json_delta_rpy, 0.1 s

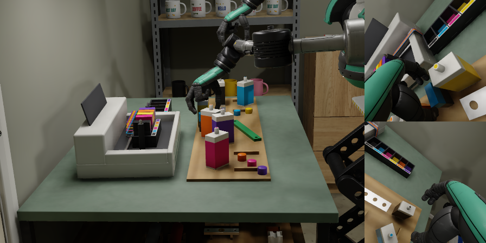R 430 -432 244, -1 0 -100, 100 0 -1, 63, tips 15 8 124, 23 86 126, 6 86 125, -10 40 66, -22 39 59. L 526 -119 80, -2 21 -98, -100 -8 0, 54, tips 15 -13 124, 24 -82 125, 6 -81 126, -10 -40 66, -22 -39 60. Base. Camera 433 1466 528, 10 -95 -29, -99 -9 -4

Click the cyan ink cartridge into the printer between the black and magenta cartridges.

{"right": {"grip": 0.65}, "left": {"position": {"x": -0.4, "y": -0.3, "z": -3.2}, "grip": 0.48, "index": {"index_x": 0.0, "index_y": 1.7, "index_z": 0.0}, "middle": {"middle_x": 1.0, "middle_y": 1.6, "middle_z": 0.0}}}
